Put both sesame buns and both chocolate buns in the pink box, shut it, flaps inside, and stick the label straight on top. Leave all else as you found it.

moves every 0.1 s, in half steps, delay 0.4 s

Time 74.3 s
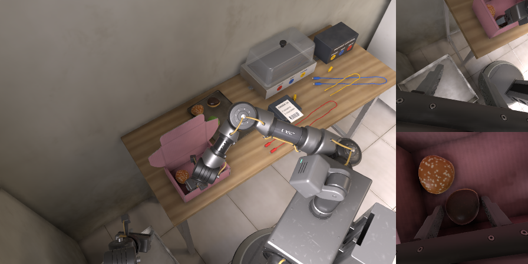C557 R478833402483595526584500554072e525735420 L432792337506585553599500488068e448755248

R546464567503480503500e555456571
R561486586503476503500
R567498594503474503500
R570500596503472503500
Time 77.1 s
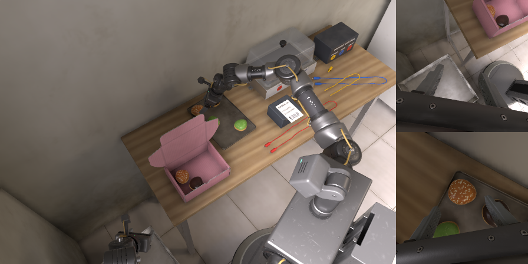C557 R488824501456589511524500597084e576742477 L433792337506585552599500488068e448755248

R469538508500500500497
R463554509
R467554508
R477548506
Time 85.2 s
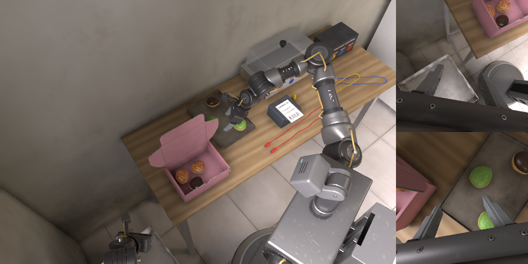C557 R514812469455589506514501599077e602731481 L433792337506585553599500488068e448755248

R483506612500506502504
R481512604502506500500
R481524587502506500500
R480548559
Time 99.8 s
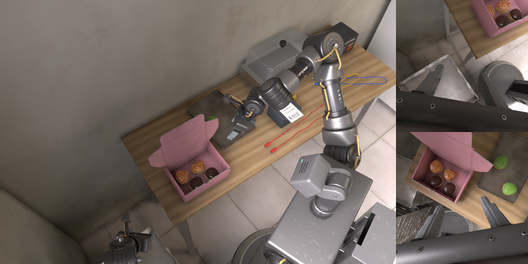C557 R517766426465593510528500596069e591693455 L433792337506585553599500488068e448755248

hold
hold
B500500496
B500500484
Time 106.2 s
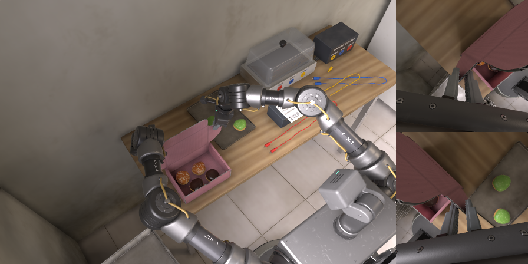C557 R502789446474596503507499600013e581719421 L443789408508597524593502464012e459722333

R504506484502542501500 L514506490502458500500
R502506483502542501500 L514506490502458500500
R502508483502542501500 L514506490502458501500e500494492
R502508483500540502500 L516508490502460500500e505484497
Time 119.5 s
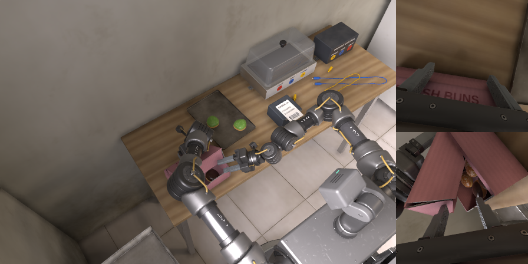C557 R506811409409542497542589482052e618771454 L472825438482594528584500554100e476740361

R502524491483516492500 L497504503518500512500
R502530491490512492500 L497504503520500513500
R503532495495508495500 L495504505522500515500
R503530497497504497500 L495502505522500515500
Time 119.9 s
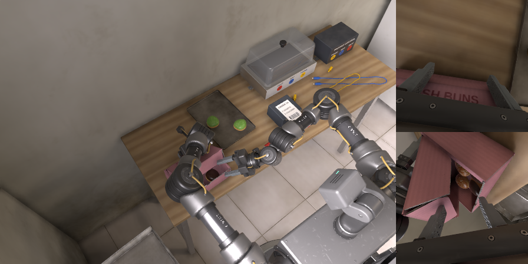C557 R507811407413549502544580460062e612765452 L472825438480592532584500554100e475740360

R503528497 L495504505522500515500
R501526498 L495504505525500516500
R503526495 L495504505525500516500
R503522495 L493506506522502515500
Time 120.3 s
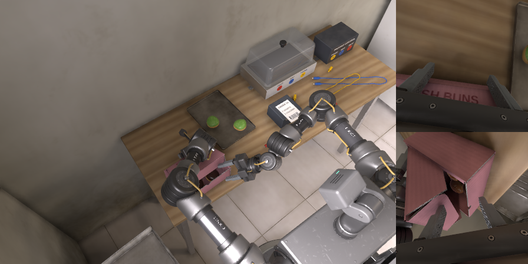C557 R508817404415552506543576452062e608766451 L472824439472585544584500554100e471740357

R504518493 L493506506522502515500
hold
R498502499 L497508503510500506500
hold
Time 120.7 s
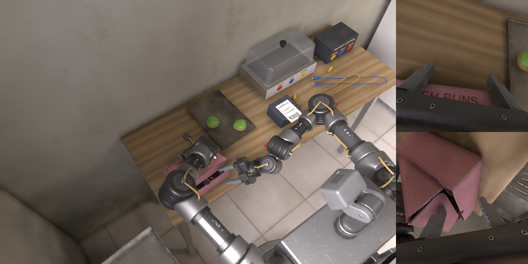C557 R509822403415553506544576452062e609772450 L471823439464575555584500555100e469741355

L497510503
hold
R505480495e494472500
R520450481
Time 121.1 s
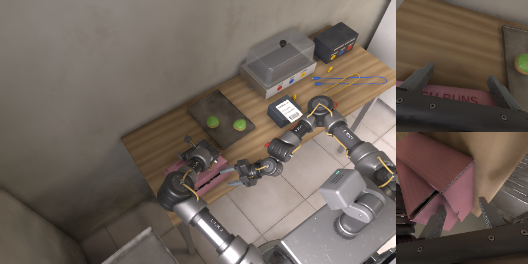C557 R510824402415553506544576452062e609774450 L471823440461570560584500554100e468742354

R520426481
R505418497
R482440519 L496504501
R462482539 L498502500
R462524539e505524505 L498496499
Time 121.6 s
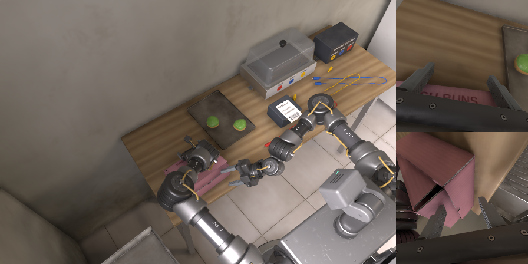C557 R511820401415553506544576451062e608769450 L471823440462570560584500554100e467742354

R478550520e505546503 L500488498
R496558501e506558499 L500476494
R503556495 L506464492
R503552495 L510452489
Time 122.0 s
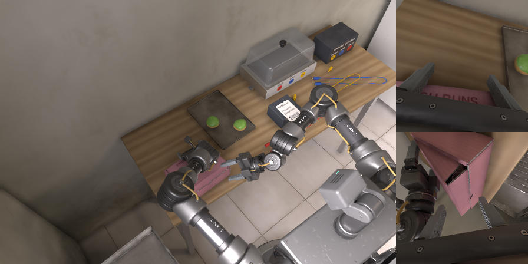C557 R509809403415553506544576451062e607758450 L471823440461569561584499554100e467742354

R503546497 L509440487e505452488
R508518498 L496428476
R517470502 L475424459
R529430507 L453428444
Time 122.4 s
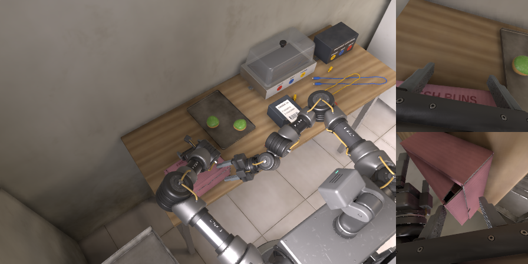C557 R507819405415553506544576452063e608768450 L471819439461568562584500554100e467739353

R541410514e527404518 L434436434
R539428517 L441456445
R523462511 L468478471
R507490504
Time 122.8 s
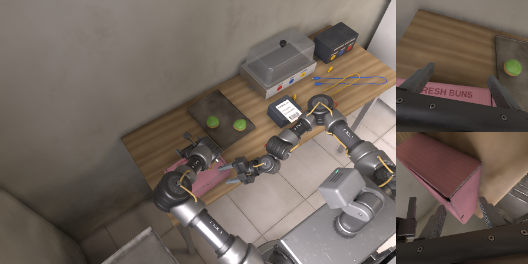C557 R508823405415553506544576451062e610772451 L470806434461568562584500554100e466730347

hold
hold
hold
hold
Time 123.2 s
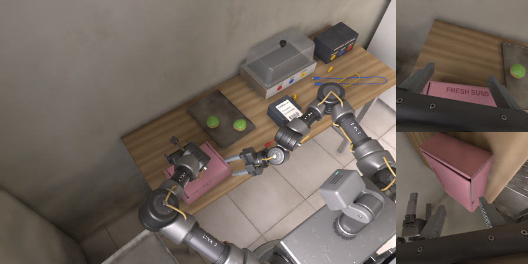C557 R515809407415553506544576451062e615758453 L460796424461568562584499554100e458725333

R498498499
R498498499 L500500500
hold
hold
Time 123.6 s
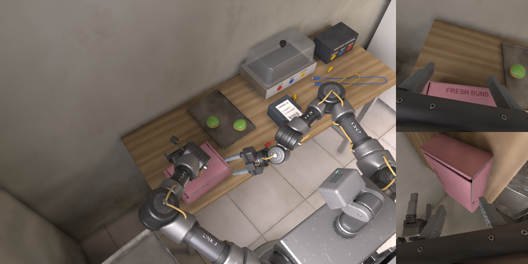C557 R515809408415553506544576451062e615757453 L460797424461568562584500554100e458725333

L500498498
hold
R505500505502500500496 L500500498500500498489
R534494527504504501500 L497502486494502491500
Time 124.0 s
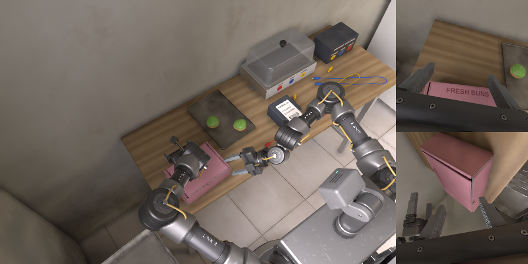C557 R515809408415553506544576451062e614757453 L460797424461568562584500554100e458725333

R565486552506506500492 L491502473489502482478
R583482568507508502500 L490502468486504477500
R586482571507508502496e618496517 L491502465485504475489
R584484571507508502500e622500510 L491502465485504473500
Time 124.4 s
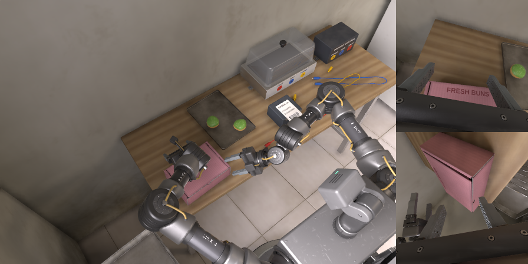C557 R515809408415553506544576452062e614757453 L460797424461568562584499554100e458725333

R582484570507508502496e623502504 L489502466485502473489
R583484568507508502500e626506493 L489504466485504473500
R583482568509508502497 L489502466485504475489
R586482571509508502500 L489500464485504475500
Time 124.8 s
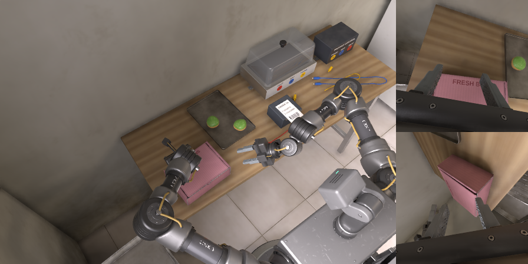C557 R530806420415551513540578453050e634756457 L458797418473578556585492553067e454725325

R584484569507508502496 L491500463485504475489
R583486568507510502500 L491500465485504475500e496498484
R585486565509510504497 L489500466485502475489
R588490562511512503500 L489500464483502475500
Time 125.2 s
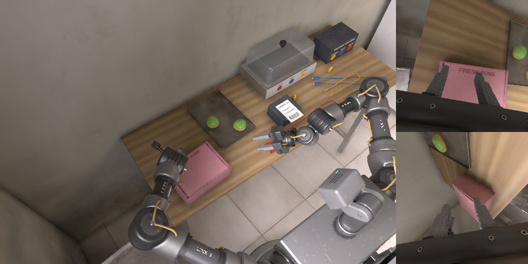C557 R546802434415549520537581455043e659757456 L456798411489587548584482552044e451726319

R591496559514514505500 L489502464483504475489
R593504550516516504500 L489500466485504475500
R596512546520520505500 L489500464485504475489
R597516539522522507500 L491498463485504475500
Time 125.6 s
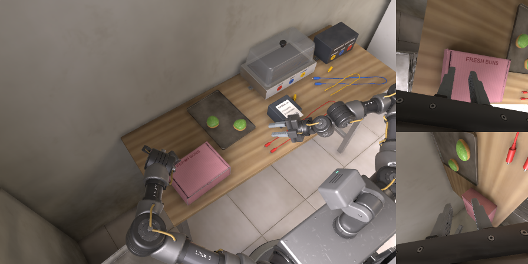C557 R564799447416546528532584457036e683759448 L454798404506592539581473552022e450726315

R600520536522524507500 L492498467486504477500
R602524534522524507500 L495500479490502484500
R595530532522524507500
R564546525516518506500
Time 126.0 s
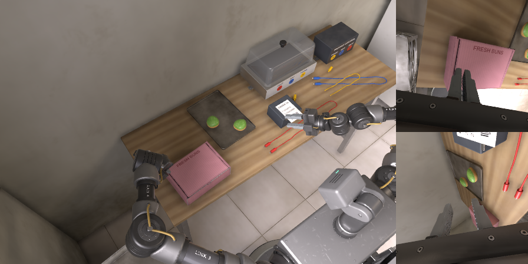C557 R583799458418540542525590464036e703763435 L451798397523593528576464554000e450727316

R534558518509510504500
R509546510504504501500
hold
hold
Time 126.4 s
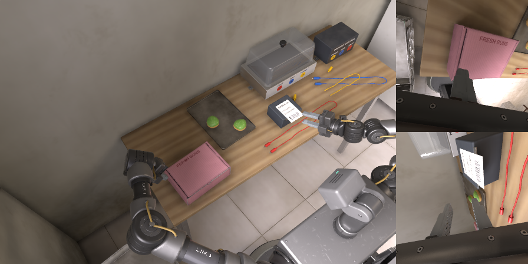C557 R602804465425529560516595475036e716765421 L450798392535591521573460555000e450727318

hold
R500498500
R494508508500500500496
R483526521e476512527
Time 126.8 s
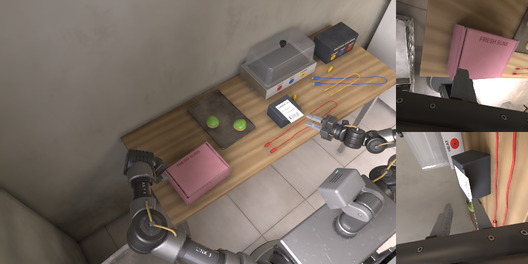C557 R607813467428525564514597478036e715768423 L450798393534591521573460555000e450727318

R474534527500500500493
R472528530
R475522525500500500497
R475514523
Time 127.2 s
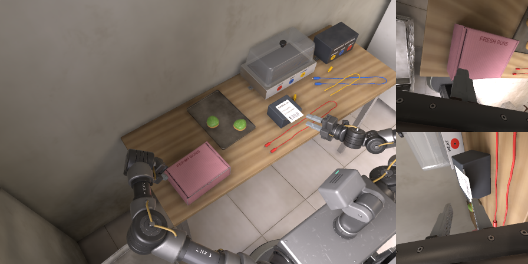C557 R607813467428525564514597478036e714768423 L450798392534592521573460555000e450727318

R480510518
hold
hold
hold
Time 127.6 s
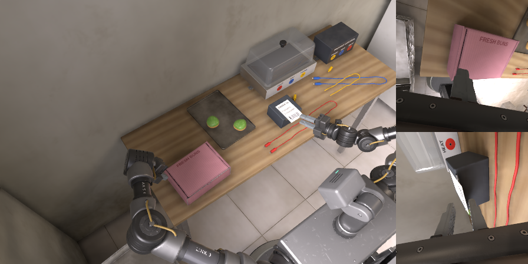C557 R601819473428525564514597478026e708772430 L450798392534592521573460555000e450727318

R501498498500500500474
R500500500
hold
hold
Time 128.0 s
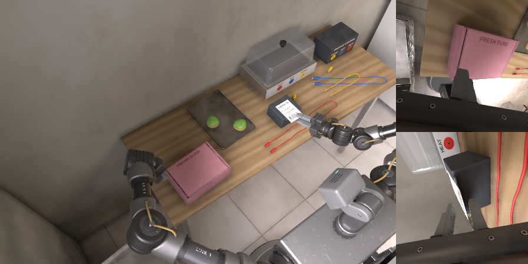C557 R599820475428525564514597478026e705773432 L450798392534592521573460555000e450727318

hold
hold
R501496496
R504478493
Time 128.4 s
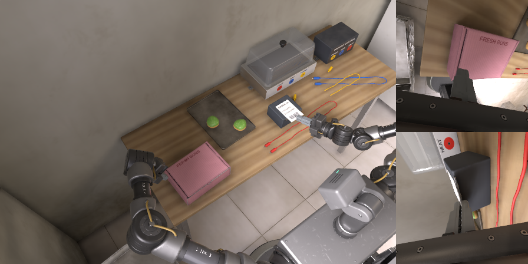C557 R599820475428525564514597479001e706773432 L450798392534592521573460555000e450727318

R505454488495500497500
R505436488490500494500
R502426493485500491500
R500426498481498488500
